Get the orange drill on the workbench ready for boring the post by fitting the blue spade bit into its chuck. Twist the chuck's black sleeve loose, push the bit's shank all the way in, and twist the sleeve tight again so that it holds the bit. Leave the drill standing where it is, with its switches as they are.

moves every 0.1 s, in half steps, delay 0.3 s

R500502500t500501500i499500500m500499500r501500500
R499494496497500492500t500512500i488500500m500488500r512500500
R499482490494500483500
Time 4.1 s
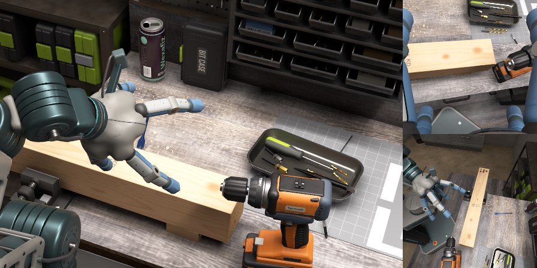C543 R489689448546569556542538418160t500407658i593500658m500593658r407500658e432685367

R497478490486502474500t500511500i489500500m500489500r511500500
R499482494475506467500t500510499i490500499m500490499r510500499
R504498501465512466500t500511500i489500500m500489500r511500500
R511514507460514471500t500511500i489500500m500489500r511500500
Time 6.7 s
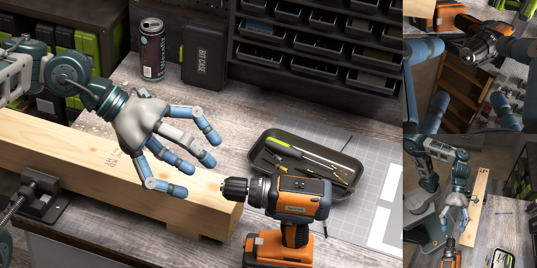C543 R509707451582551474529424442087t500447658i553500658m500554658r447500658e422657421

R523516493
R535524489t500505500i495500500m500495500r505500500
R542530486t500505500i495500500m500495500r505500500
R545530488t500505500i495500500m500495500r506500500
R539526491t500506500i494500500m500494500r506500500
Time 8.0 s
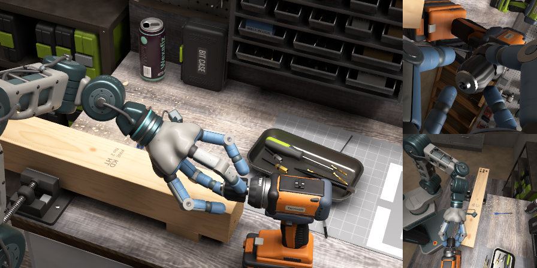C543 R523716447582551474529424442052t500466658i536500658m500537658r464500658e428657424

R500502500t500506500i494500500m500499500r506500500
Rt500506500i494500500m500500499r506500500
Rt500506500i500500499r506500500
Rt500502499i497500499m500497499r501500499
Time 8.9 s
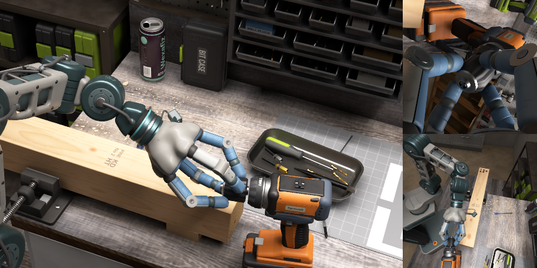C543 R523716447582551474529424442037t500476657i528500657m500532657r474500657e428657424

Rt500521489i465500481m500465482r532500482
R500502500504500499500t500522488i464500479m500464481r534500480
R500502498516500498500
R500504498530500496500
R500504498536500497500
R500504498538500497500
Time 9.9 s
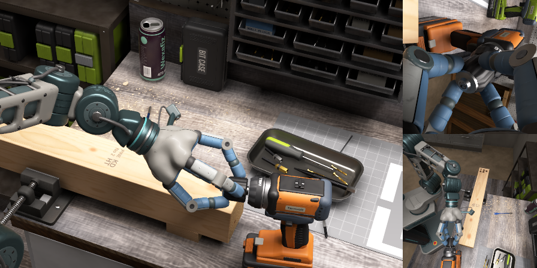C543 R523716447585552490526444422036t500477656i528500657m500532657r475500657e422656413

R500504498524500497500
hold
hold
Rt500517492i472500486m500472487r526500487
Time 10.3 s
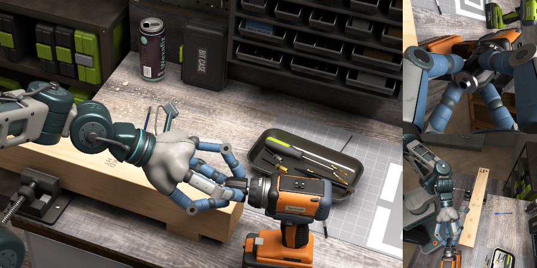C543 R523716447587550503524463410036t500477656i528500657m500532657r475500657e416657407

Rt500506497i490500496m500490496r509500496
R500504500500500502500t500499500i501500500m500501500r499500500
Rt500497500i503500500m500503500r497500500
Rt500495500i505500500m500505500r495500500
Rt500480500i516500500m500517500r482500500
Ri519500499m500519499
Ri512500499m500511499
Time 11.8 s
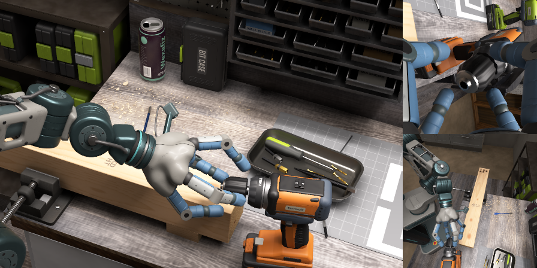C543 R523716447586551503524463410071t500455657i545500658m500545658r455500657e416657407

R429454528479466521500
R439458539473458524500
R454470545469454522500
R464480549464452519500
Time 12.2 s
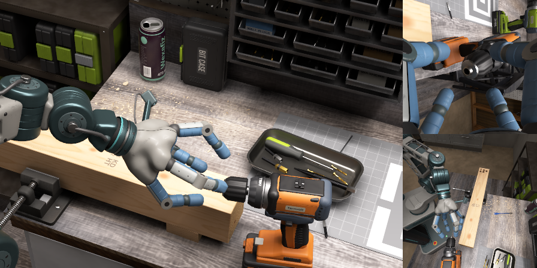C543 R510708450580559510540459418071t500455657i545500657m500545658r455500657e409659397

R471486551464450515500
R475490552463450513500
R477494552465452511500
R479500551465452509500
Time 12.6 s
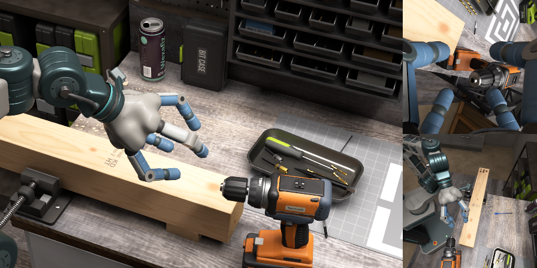C543 R501703460566573519570450449071t500455657i545500657m500545658r455500657e410658398

R481502549465450507500
R481504551466448505500
R483508551466448503500
R483510549468448502500
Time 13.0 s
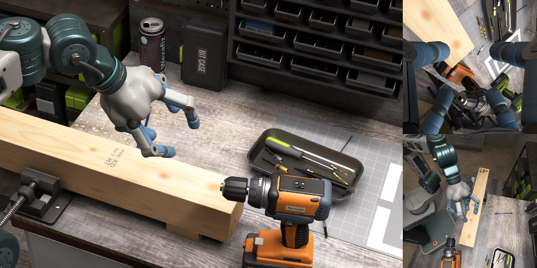C543 R496702471554582520584447491071t500455657i545500657m500545658r455500657e416657406

R483512551468448502500
R483514551470448502500
R483518551472448502500
R483520549472446502500
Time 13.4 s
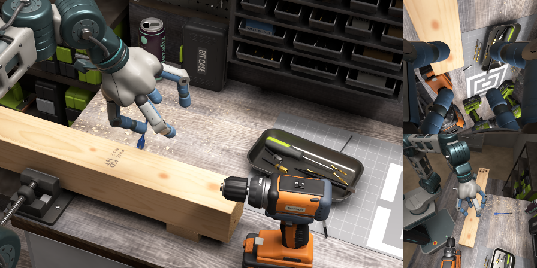C543 R492704482545588518580452535071t500455657i545500657m500545658r455500657e422656416

R485522551474444502500
R485524553474444502500
R485526551476444501500
R485530553476444503500
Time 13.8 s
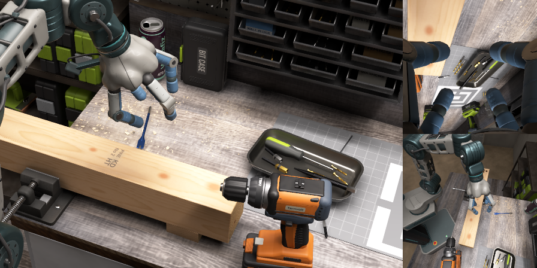C543 R488707493537592515559464572071t500455657i545500657m500545658r455500657e428657426

R485534553478444503500
R485540555480444505500
R485542553481442507500
R487546554481442509500
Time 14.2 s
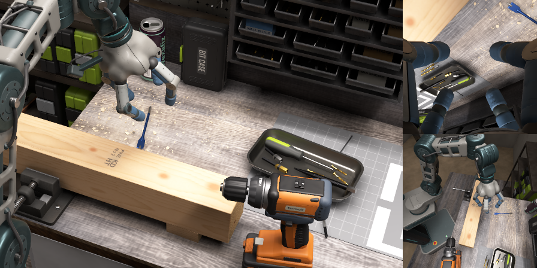C543 R485713504529595512525480595071t500455657i545500657m500545658r455500657e433660438

R488552556483442510500
R488560556484442512500
R488566558486444514500
R492578560486446518500
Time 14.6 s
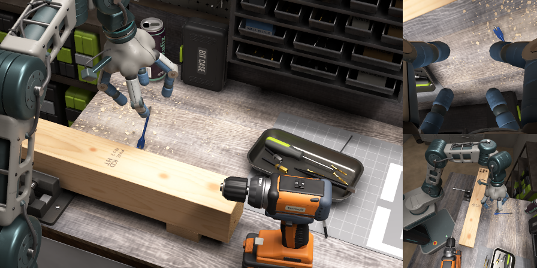C543 R481723516519598508483495598071t500455657i545500657m500545658r455500657e439664448

R494586555489450520500e546552556
R495580539492464517500
R497566523495478511500
R499538508501490506500
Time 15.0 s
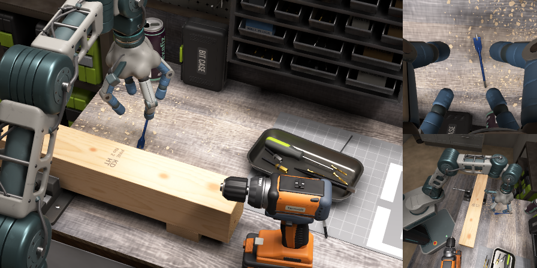C543 R479741528504600501444501583071t500455657i545500657m500545658r455500657e448672460

hold
hold
hold
R502518500t500505500i494500500m500494500r505500500
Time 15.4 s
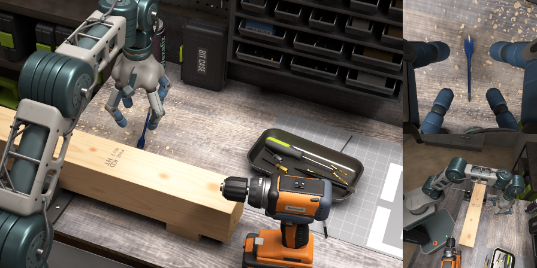C543 R478747530500600500438500578071t500455657i545500657m500545658r455500657e451677464

R502534498t500511500i488500500m500488500r511500500
R501550496t500511500i488500500m500488500r511500500
R503560494t500511500i488500500m500488500r511500500
R503562495t500509500i495500500m500495500r510500500
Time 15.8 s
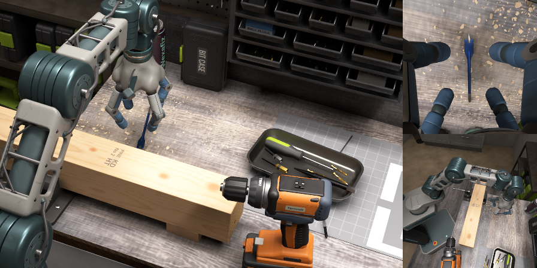C543 R478750530500600500438500579062t500459657i540500658m500541658r459500657e451677464

R502558498t500504500i495500500m500495500r504500500
R500544498t500504500i496500500m500496500r504500500
R500530498t500501500i496500499m500495499r503500499
R500516500t500506498i489500496m500489496r510500497
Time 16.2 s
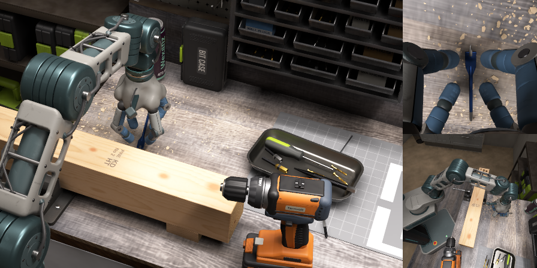C543 R479762529500600500438500579040t500471657i530500658m500531658r470500657e452679465

Rt500501500i497500499m500496499r503500499
Rt500504499i493500498m500494498r506500498
Rt500505498i493500497m500493497r507500497
Rt500498501i504500502m500504502r497500502
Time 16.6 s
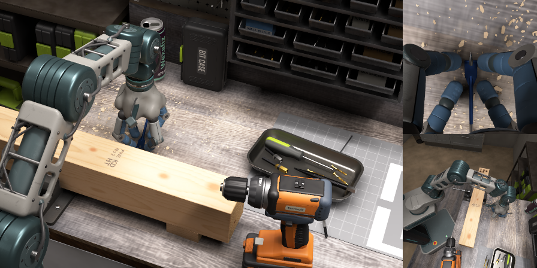C543 R479766529500600500438500579028t500475656i522500655m500522655r476500656e452680466

Rt500496502
R500508500t500494503m500508503
R500512500t500495503i505500502r496500502
R500514500498500500500t500495503i505500502m500505502r496500502
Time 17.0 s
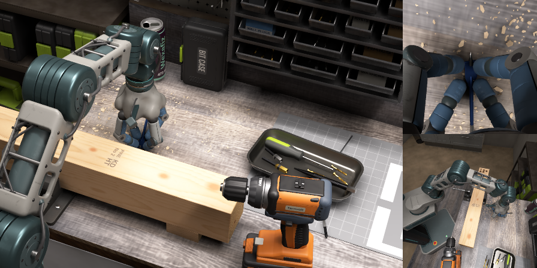C543 R479766529500600500438500579027t500476656i522500656m500522656r477500656e452680466

Rt500494503i506500502m500505502r495500502
hold
Ri505500502m500505502r495500502
Rt500493503i505500502
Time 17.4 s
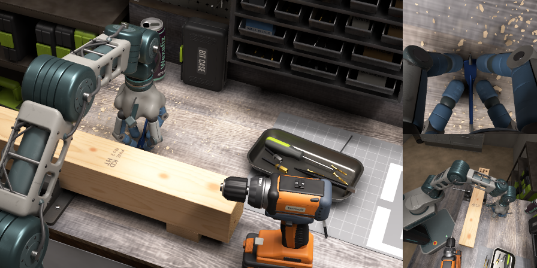C543 R479766529500600500438500578030t500475657i525500657m500525657r475500657e452681466

Rm500505502r495500502
Rt500503501i497500501m500497501r503500501
Rt500504500i496500500m500496500r504500500
Rt500505500i495500500m500495500r505500500
R500516500t500506500i494500500m500494500r506500500
R498514500t500506500i495500500m500495500r505500500
Rt500506500i495500500m500495500r505500500
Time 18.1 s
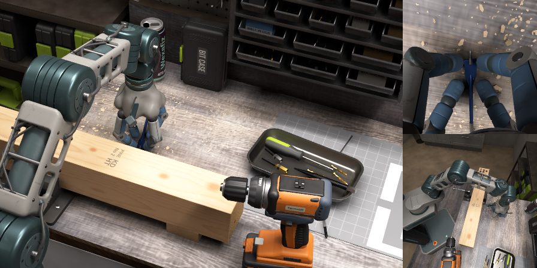C543 R479766529500600500438500579027t500477658i523500658m500523658r477500658e452681466

R498514500t500506500i495500500m500494500r506500500
Rt500501500i497500500r506500500
Ri500500499m500495500r506500500
Rt500500499i500500499m500494499r501500499
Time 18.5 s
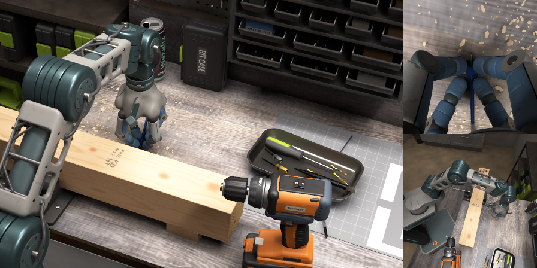C543 R479765529500600500438500579016t500483658i518500658m500518658r483500658e452681466

Rm500494499r500500499
Rm500494499
Rm500494499
Rm500494499
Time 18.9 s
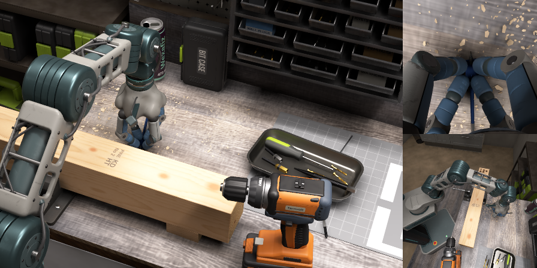C543 R479765529500600500438500578014t500482658i518500657m500514658r485500658e452680466

Rm500493499
Rt500503499i498500499m500496498r503500499
R499514496t500507497i492500497m500491495r508500496
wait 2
Ri494500497
R499514496
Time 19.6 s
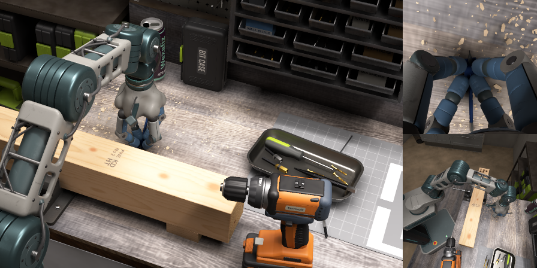C543 R479766530500600501438500578011t500482658i516500657m500512658r487500656e452680466

hold
R499516496
hold
Ri493500497r505500499
R500514498
Rt500506497i492500496m500490495r506500498
Rt500507497i491500496m500488494r508500496
Rt500507497i490500495r510500495
Rt500507497i489500494m500486493r511500494
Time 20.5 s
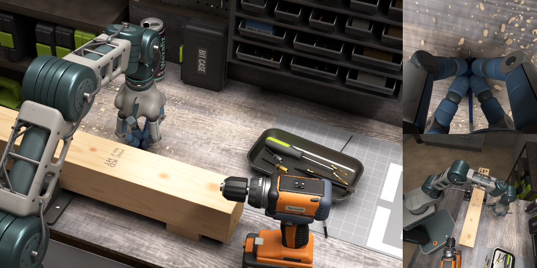C543 R479766530500600501438500578010t500483657i516500657m500512658r487500657e452680466

Rt500507497i488500494m500485492r512500494
Rt500508496i486500493m500484491r512500493
Rt500509496i485500492m500483490r513500493
R499516496t500510495i484500491m500481489r514500492
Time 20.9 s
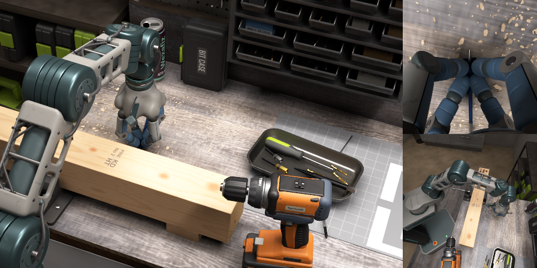C543 R479766530500600501438499578008t500485656i516500657m500512658r488500656e452680466

Ri483500490r515500491
Rt500511494i482500489m500479487r516500490
R499514496t500512494i481500489m500478487r517500490
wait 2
R499512496
R499502496e500488502
R499484496e500470502
R500462500e500456500
R500446500e499450496
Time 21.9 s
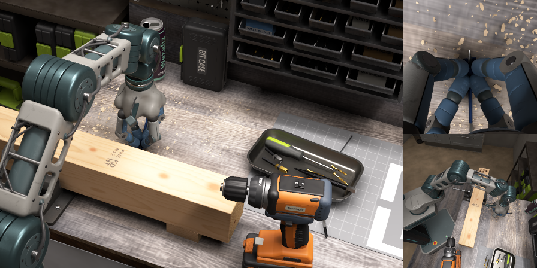C543 R479766530500600501438500578007t500485656i516500657m500512658r488500656e452680466

R500450500e499452496
R500458500e500456498
R500462500e500458498
R500462500e500458498
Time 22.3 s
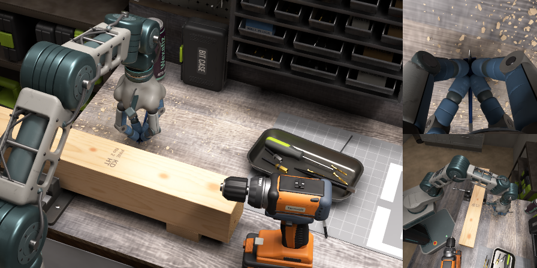C543 R479757529500600500438500579007t500485656i516500657m500512658r488500656e452670466

R500470500e500462500
R500486500e500472502
hold
hold
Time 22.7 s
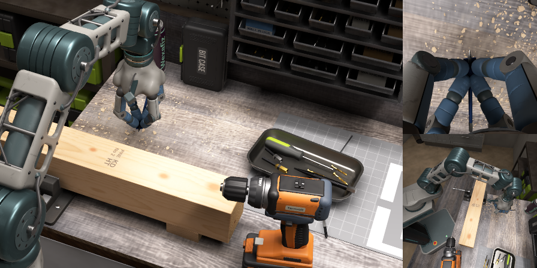C543 R479748529500600500438500578007t500485656i516500657m500512658r488500656e452662466

hold
hold
R501478496506504499500
R503456490512508498500
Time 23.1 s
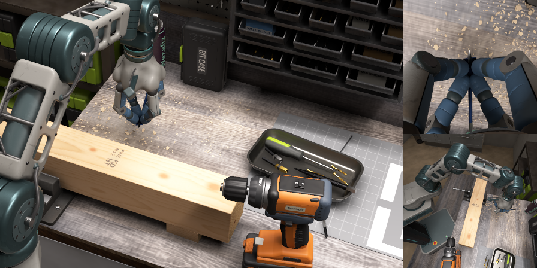C543 R479747529500600500438500579007t500485656i516500657m500512658r488500656e452661466

R505444477522518495500
R507446467529528494500
R506454459536534495500
R508462456536536495500
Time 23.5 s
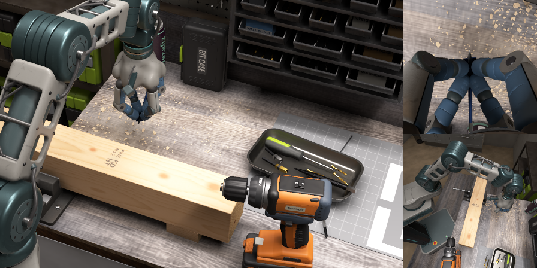C543 R479741528501600506441496581007t500485656i516500657m500512658r488500656e449654459

R508468456536536495500
R510472456534536495500
R510474452532538498500
R511474448532540500500
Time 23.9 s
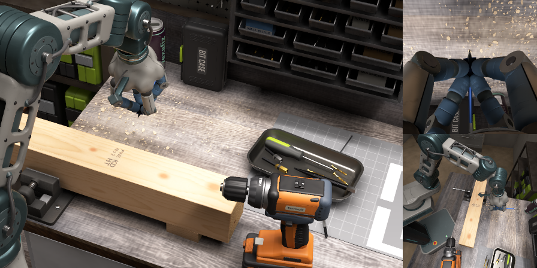C543 R481731520510595530462476589007t500485656i516500657m500512658r488500656e440643440

R512474444531542502500
R512472438527542504500
R512468430521542507500
R513466421518544512500
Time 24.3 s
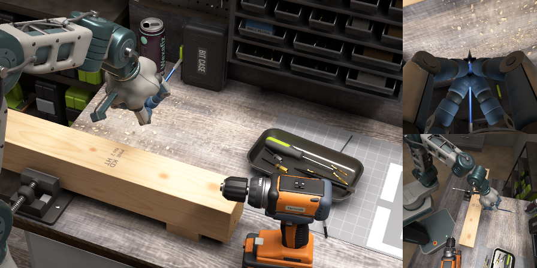C543 R484724509524584549491452587007t500485656i516500657m500512658r488500656e430638425

R514466413511544519500
R514466409501542524500
R513468407492538527500
R509472406488536530500
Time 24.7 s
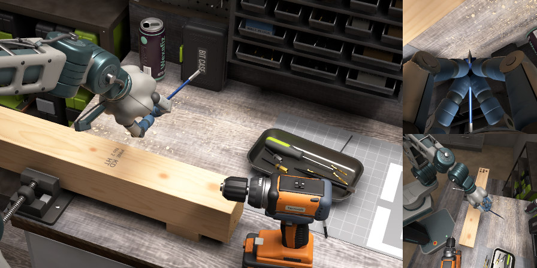C543 R487717495533579552518441578007t500485656i516500657m500512658r488500656e419636412

R505476404484536532500
R503478405480536533500
R499482407478536529500
R498488411478536527500
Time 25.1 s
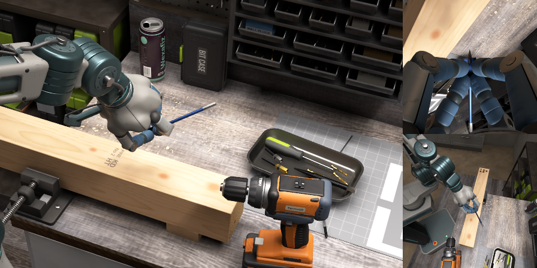C543 R488711475529587540551451571007t500485656i516500657m500512658r488500656e413637408

R496494426483532521500
R498496444486526514500
R498500468491514509500
hold
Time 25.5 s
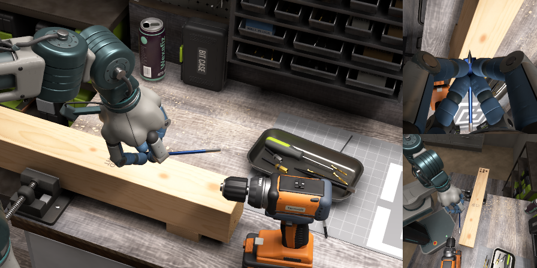C543 R487707455518596521576473559007t500485656i516500657m500512658r488500656e412637410

hold
hold
R499506504501496506500
R497514508504494514500
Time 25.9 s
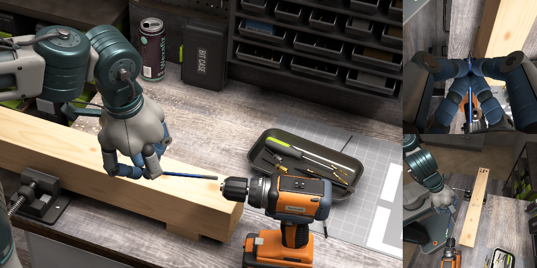C543 R487707449515598515582479553007t500485656i516500657m500512658r488500656e412637410

R497518510506492517500
R497518508506492517500
R501516504
R504512501503498504500
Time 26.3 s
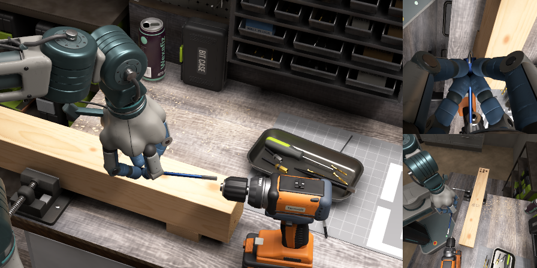C543 R486709451507598518582484556007t500485656i516500657m500512658r488500656e416637413

R502508500
R502504500
hold
hold
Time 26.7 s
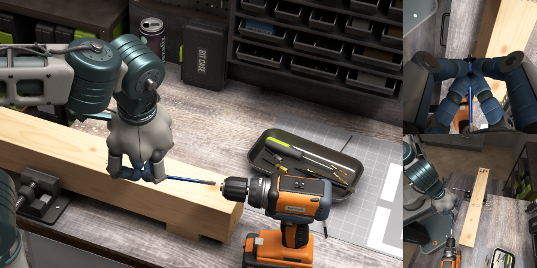C543 R486711451502598520581487557007t500485656i516500657m500512658r488500656e420636415

hold
R500506498
R500508498
R502508498
R504506499
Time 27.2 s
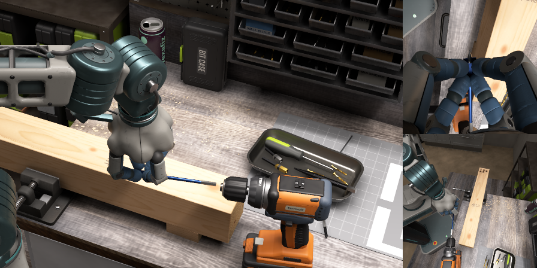C543 R487711451502598520581487557007t500485656i516500657m500512658r488500656e420636415

R506504499
R506502499
R506504499
R506504501
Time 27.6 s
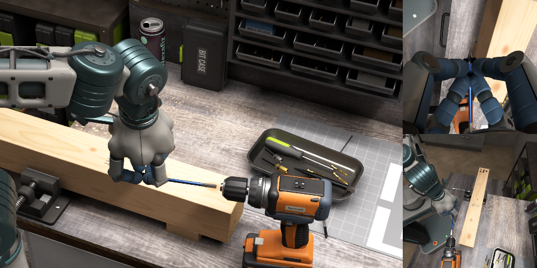C543 R487712451502598520581487557007t500485656i516500657m500512658r488500656e421636415

R506504501
R506504499
R506504499
R506502499
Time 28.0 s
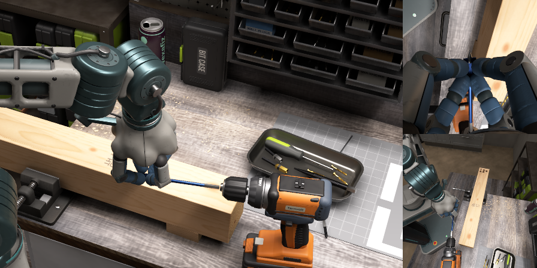C543 R488713451502598520581487557007t500485656i516500657m500512658r488500656e422636416

R506502499
R506502499
R506502499
R508502499
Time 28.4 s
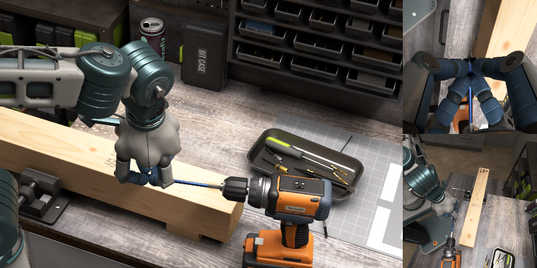C543 R490713451502598520581487557007t500485656i516500657m500512658r488500656e423636416

R508502499
R508502499
R508502499
R510502499
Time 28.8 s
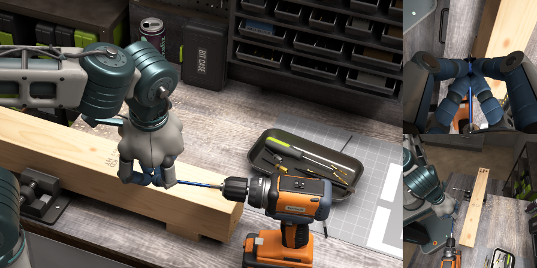C543 R491713451502598520581487557007t500485656i516500657m500512658r488500656e424636416

R510502499
R508502499
R504502499
R504502499
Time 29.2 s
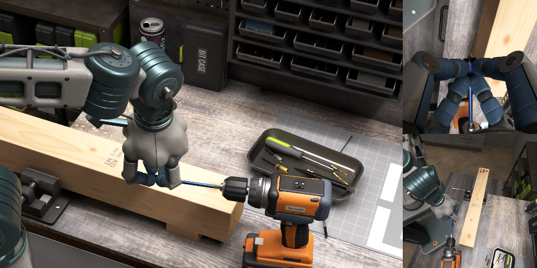C543 R493713450502598520581487557007t500485656i516500657m500512658r488500656e426636417

R506502499
R508502499
R500502500
hold
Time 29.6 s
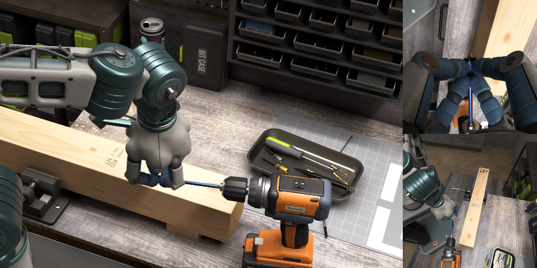C543 R494713450502598520581487557007t500485656i516500657m500512658r489500656e427636417

hold
hold
hold
hold
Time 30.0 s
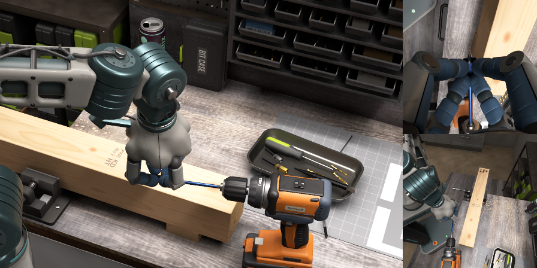C543 R494713450502598520581487557007t500485656i516500657m500512658r489500656e426636417

Rt500508495i485500491m500483489r513500492
Rt500491500i504500498m500504497r493500499
Rt500478501i525500501m500522500r471500502
Rt500472502i526500501m500536500r464500502
Rt500473501i530500501m500534501r466500502
R500502500t500484500i517500500m500522500r482500500
Rt500492500
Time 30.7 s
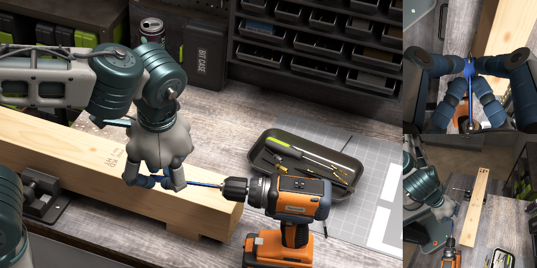C543 R494713450502598520581487557041t500467657i532500657m500527657r469500657e427636417

hold
hold
hold
R502490500
